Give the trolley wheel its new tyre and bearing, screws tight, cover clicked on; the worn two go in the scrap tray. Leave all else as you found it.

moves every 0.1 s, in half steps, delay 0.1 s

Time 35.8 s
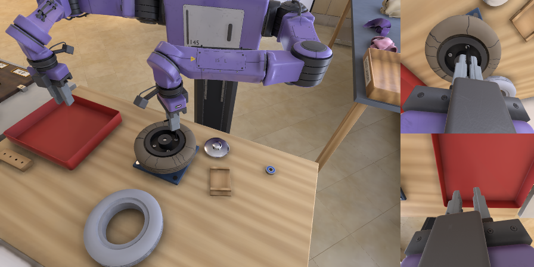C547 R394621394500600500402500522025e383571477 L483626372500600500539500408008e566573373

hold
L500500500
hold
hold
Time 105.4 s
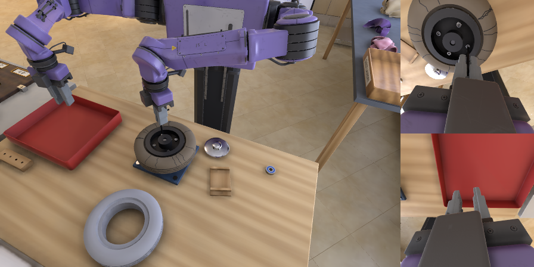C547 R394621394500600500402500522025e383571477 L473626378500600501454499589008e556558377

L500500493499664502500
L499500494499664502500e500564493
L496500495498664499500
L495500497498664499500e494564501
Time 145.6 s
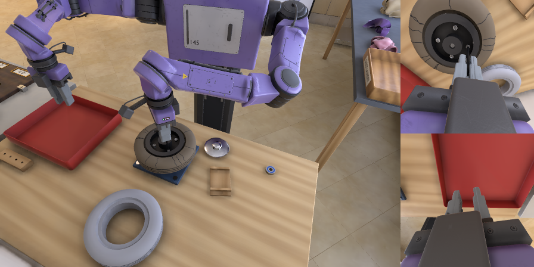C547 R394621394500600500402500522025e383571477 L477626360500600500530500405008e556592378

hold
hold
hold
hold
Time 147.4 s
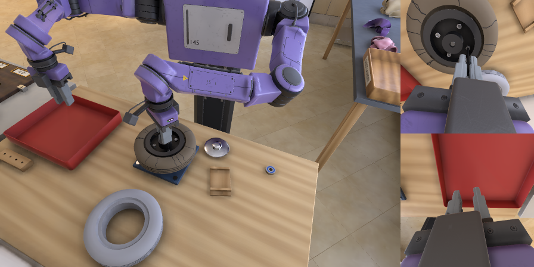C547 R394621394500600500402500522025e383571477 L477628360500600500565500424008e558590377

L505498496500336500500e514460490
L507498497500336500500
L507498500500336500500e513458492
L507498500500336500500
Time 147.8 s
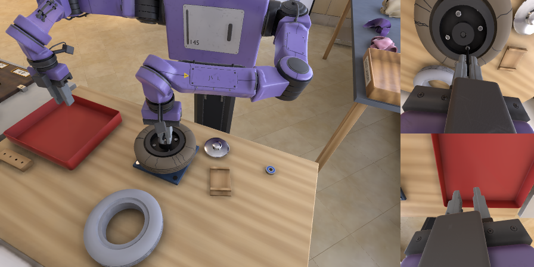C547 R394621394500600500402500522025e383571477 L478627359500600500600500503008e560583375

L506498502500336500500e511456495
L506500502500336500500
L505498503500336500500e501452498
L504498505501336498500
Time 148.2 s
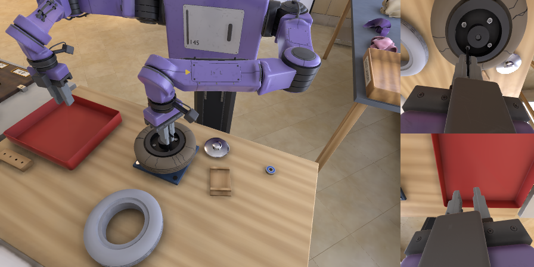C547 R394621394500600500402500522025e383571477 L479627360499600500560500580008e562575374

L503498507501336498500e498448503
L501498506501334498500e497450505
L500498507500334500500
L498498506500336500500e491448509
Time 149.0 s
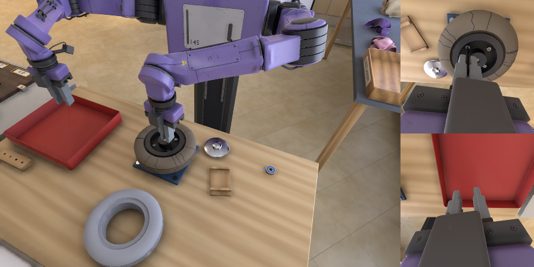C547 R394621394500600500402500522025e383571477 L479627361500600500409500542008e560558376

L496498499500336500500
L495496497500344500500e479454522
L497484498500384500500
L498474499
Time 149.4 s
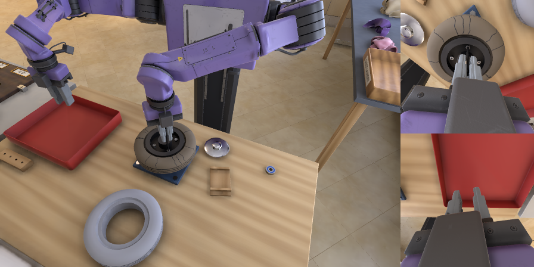C547 R394621394500600500402500522025e383571477 L478627362500600500410500456008e557550379

L502474501
hold
hold
hold
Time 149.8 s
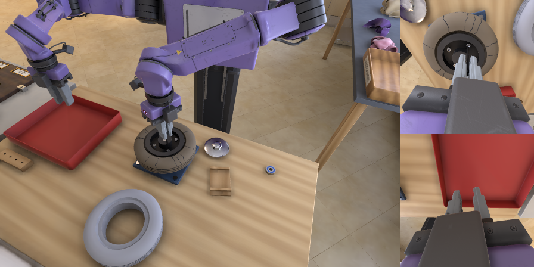C547 R394621394500600500402500522025e383571477 L478624361500600500426500432008e556546381

hold
L508460499
L522424496e530464509
L559418493e564456507
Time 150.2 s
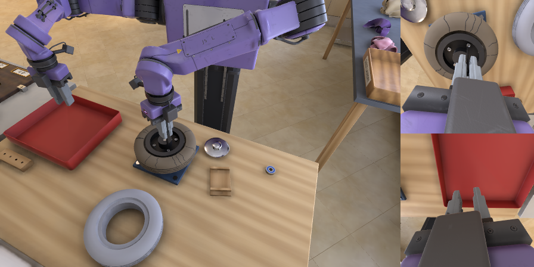C547 R393621394500600500402500522025e383571477 L478623361500600500427500432008e556545381

R508498499500500500531 L595438492e595462502
R547502487500504500500 L623466487e618470501
R591508472500506500500 L636482485e626482502
R626514462500510500500 L642490484e630490507
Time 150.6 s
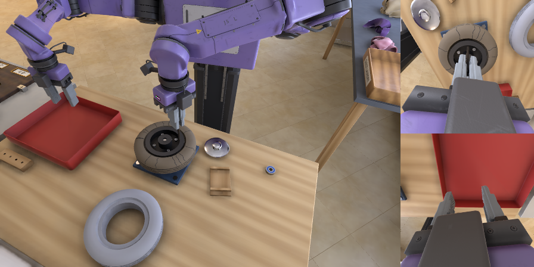C547 R395621393500600500402500522056e383571476 L489612360500600500426499432008e569539382

R640516455500510500500 L644492485e632496516
R646516454500510500500 L643494486e630502522
R647516456500510500500e517474397 L643494486e627508529
R649518457500510497500 L643494486e625516535
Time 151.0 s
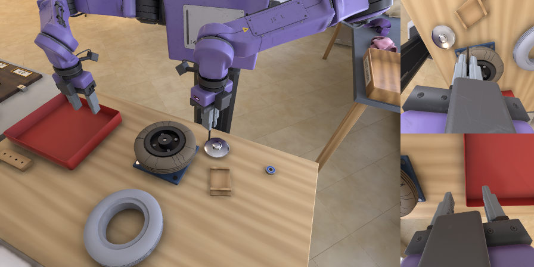C547 R415623387499600500404499527056e384567464 L512610358499600500426499432008e590538384

R650518455500512497500 L644494485e622522543
R650516455500512497500 L644494485e618528548
R649516454498512499500 L643494486e614534554
R650516452498510499500 L643494486e607538560
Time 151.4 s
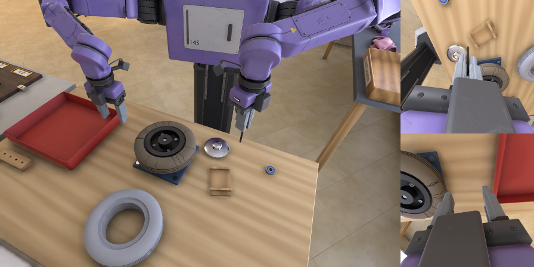C547 R438626380500600501406500533056e389563446 L534609355499600500426499432008e609541390

R650516452498510499500 L643496486e601546562
R650516455498510499500 L643494486e594552565
R642514456498510499500 L635496486
R607510468 L600496491
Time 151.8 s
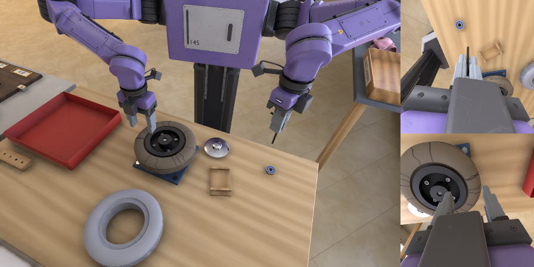C547 R462629373500600501408499538056e400559427 L556607353499600500426499432008e626547400

hold
L523500499
hold
hold
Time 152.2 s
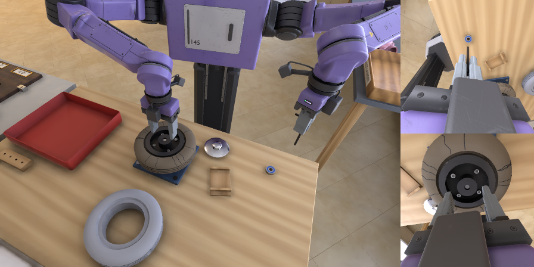C547 R475630369500600500409499541056e409558418 L569607352499600500426500432008e633552406

hold
R503500500
hold
R500516500
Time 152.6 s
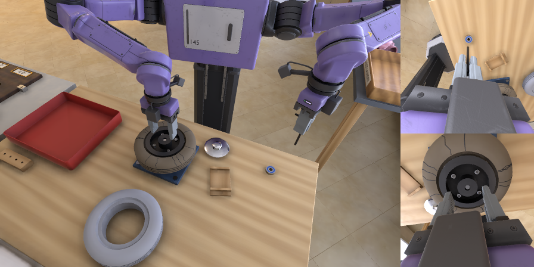C547 R475630369500600500409500541056e409558418 L569607352500600500426500432008e633552406

R497542500e500528493
R500558500 L500500500
R500556500
R500542500
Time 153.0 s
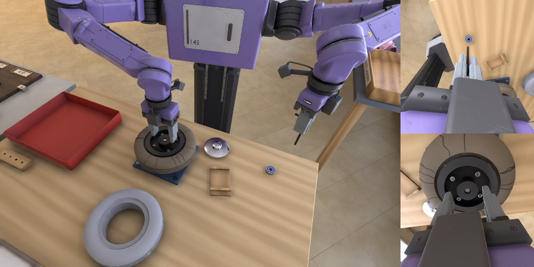C547 R475635369500600500409500541056e409561418 L568607352500600500426500432008e633552406

hold
hold
hold
hold
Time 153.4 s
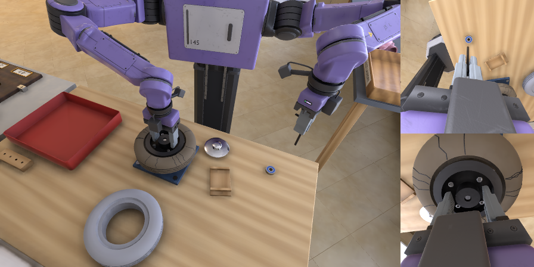C547 R475640369500600500409500541056e410563417 L569607352500600500426500432008e633552406

R500500500500500500460
R500500500500500500460
R500500500500500500460
R500500500500500500490
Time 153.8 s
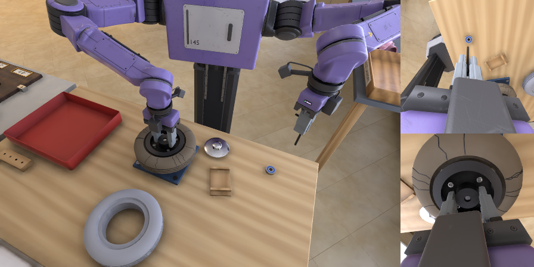C547 R475640369500600500409500541044e410563417 L569607352500600500426500432008e633552406

R500500500500500500490
R500500500500500500490
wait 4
R500490500
R500484500
R500482500
hold
hold
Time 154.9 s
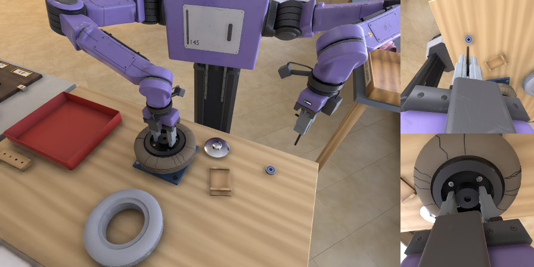C547 R475639369500600500409500541044e410562417 L569607352500600500426500432008e633552406

hold
hold
R500480500
R500460500e498484506
R499444502e495476511
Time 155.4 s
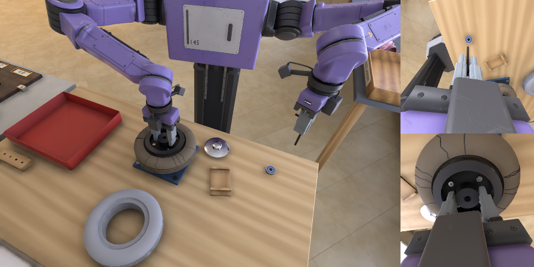C547 R475637369500600500409500541044e410561417 L569607352500600500426500432008e633552406

R494436501e493474513
R473440500e485476521
R446450500e471482533
R418468501e453498548
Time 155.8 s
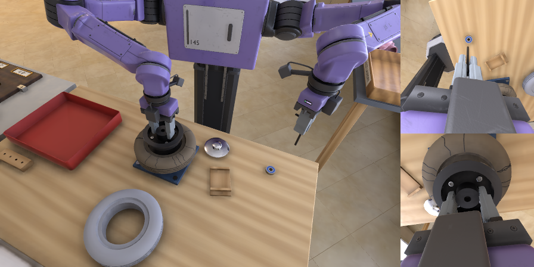C547 R474629369500600500409500541044e409558419 L569607352500600500426500432008e633552406

R398484501
R388496501
R383500502
R383502502e451522561
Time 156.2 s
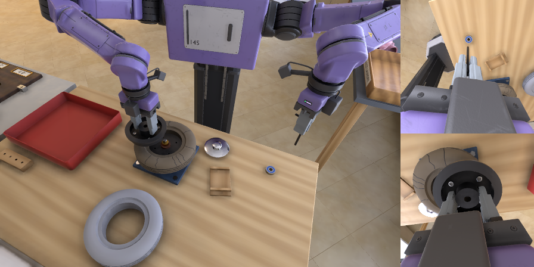C547 R460625368500600500409500541044e401558427 L568607352500600500426500432008e633553406

R383504502
R386514502
R393524502
R418538501
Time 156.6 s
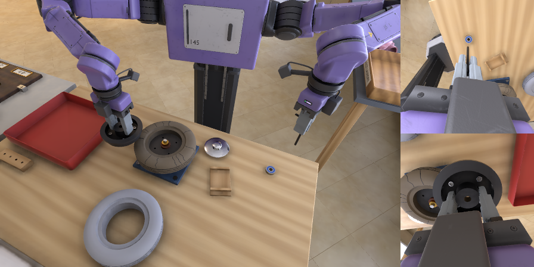C547 R441626368500600500409500541044e393561437 L569607352500600500426500432008e633552406

R447548502
R473556500
R487560501e498530496
R494560501
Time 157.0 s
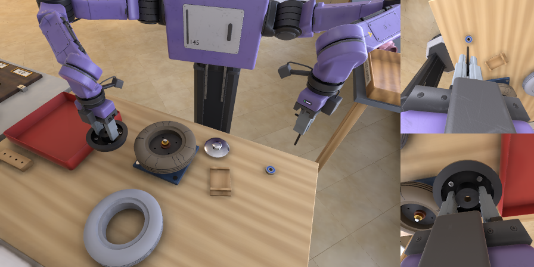C547 R431633368500600500409500541044e391564441 L568607352500600500426500432008e633552406

R499560502
R500560503
R502560501
R502560501
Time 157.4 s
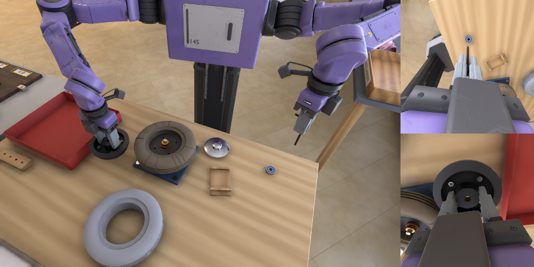C547 R430643368500600500409500541044e391569440 L568607352500600500426500432008e633552406

R500560500
R502554501
R502544501
R499528502
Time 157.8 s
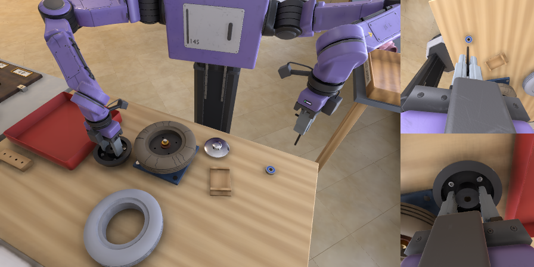C547 R430653368500600500409500541044e391572438 L568607352500600500426500432008e633552406

R500514500e501512498
hold
hold
hold
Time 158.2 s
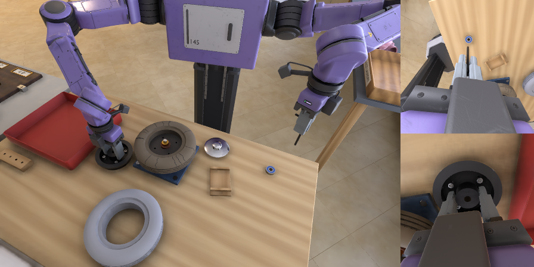C547 R430656368500600500409500541044e392573438 L569607352500600500426500432008e633552406

hold
R499502502500502500513
hold
hold
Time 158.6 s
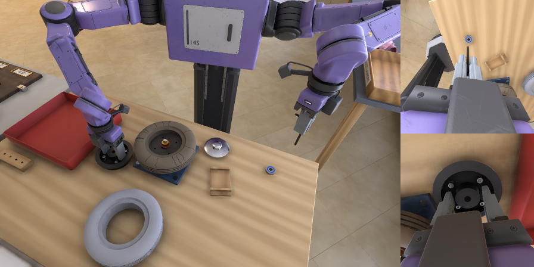C547 R430656368500600500409500541057e392574438 L569607352500600500426500432008e633553406

R500500500500500500500
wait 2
R500482500
R500460500
R500424500
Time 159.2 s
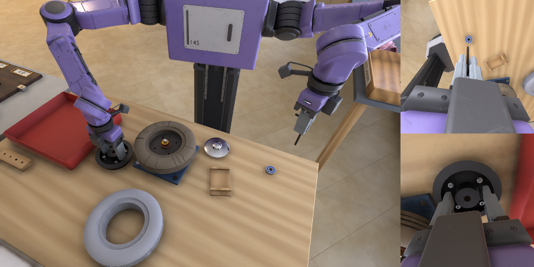C547 R430655368500600500409500541057e392574438 L569607352500600500426500432008e633553406

R502394501e495464514
R507376500e496456517
R517374500500500500480e500454510
R552400500e512460487
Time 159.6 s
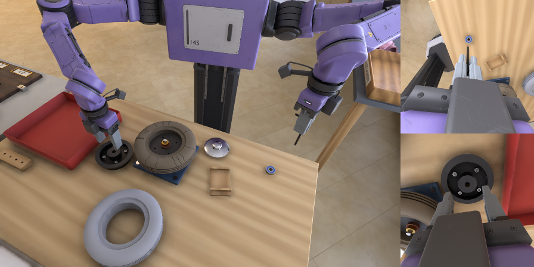C547 R431640368500600500409500541057e391568440 L569607352500600500426500432008e633553406

R586436500e524468463
R616470499e536474442
R630492500e546476432
R638502500e552484427
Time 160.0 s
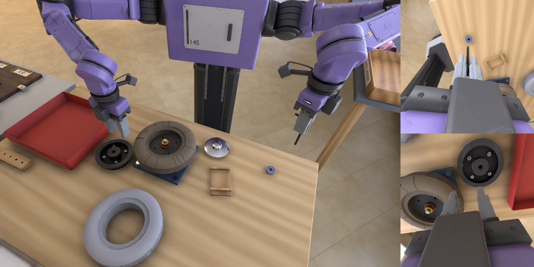C547 R444629368500600500409500541037e393563436 L568607352500600500426500432008e633552406

R639508501e563486422
R639510501e566488425
R632510501e571488428
R598506501e554494448
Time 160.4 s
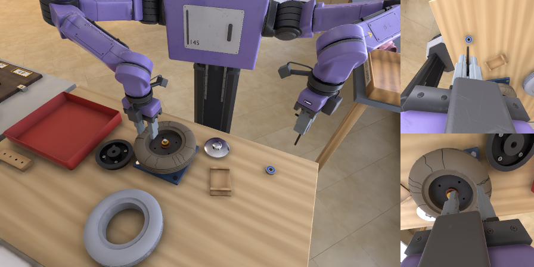C547 R465630368499600500409499541037e403560425 L569607352500600500426500432008e633553406

R556504501
hold
hold
hold
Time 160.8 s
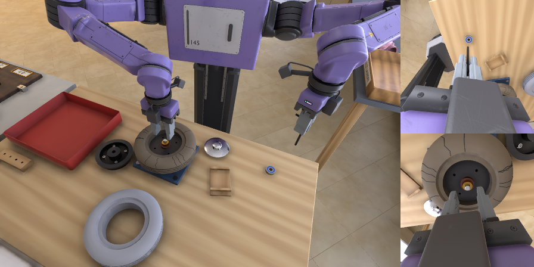C547 R475631369500600500409500542037e409559418 L569607352500600500426500432008e633553406

hold
R502532501
R500562500
R499570502
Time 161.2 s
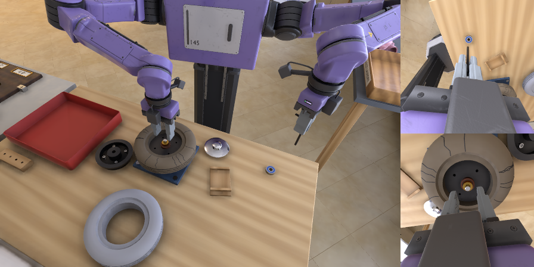C547 R475633369500600500409500542037e409559418 L569607352500600500426500432008e633553406

R499558502e500532493
R499534502
hold
R500506500
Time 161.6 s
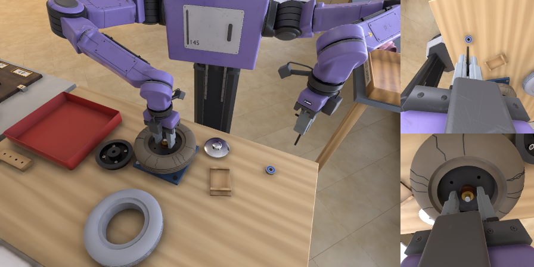C547 R475642369500600500409500541037e410564417 L569607352500600500426500432008e633552406

hold
hold
R500500500500500500464
hold
hold
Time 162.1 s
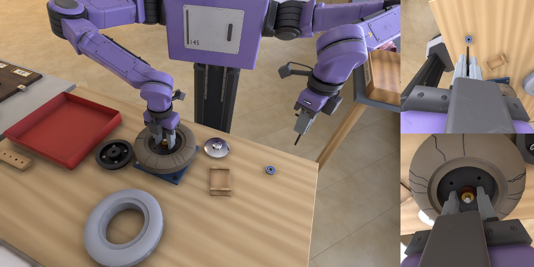C547 R475642369500600500409500541037e410565417 L569607352500600500426500432008e633552406

hold
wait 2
R498464499
R490432493
R461424475e487470518
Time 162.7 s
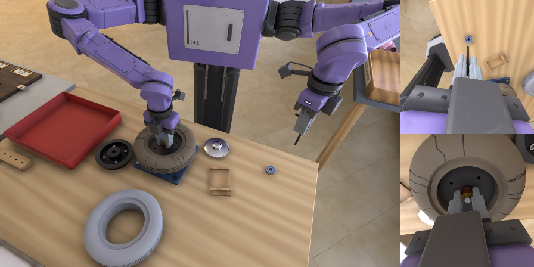C547 R475641369500600500409500541021e410564417 L569607352500600500426500432008e633552406

R429440452e479486522
R403468436e475506521
R388488427e478516516
R381498422e485518511
